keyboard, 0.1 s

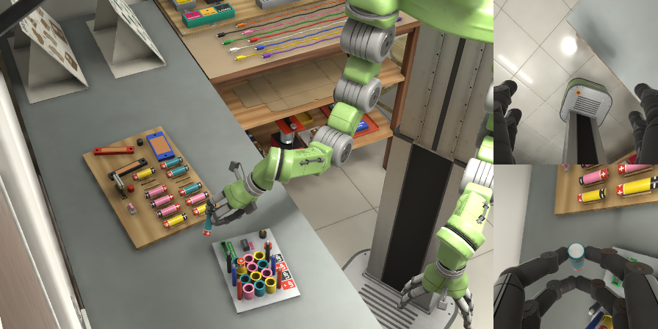R -95 1258 1105, -65 76 2, 67 55 51, 13, tips 18 -14 146, 18 16 146, -18 5 142, -18 -5 143. L 419 1255 820, 0 100 0, -93 0 36, 126, tips 18 74 147, 18 -74 147, -18 -74 147, -18 74 147. Base. Camera 1415, -1 70 72, 100 1 0

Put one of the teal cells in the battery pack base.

R> d15 r2 s20 i6 q4 x13 thumb 0 -5 3 index -1 6 5 middle 0 6 4 ring 0 -6 4
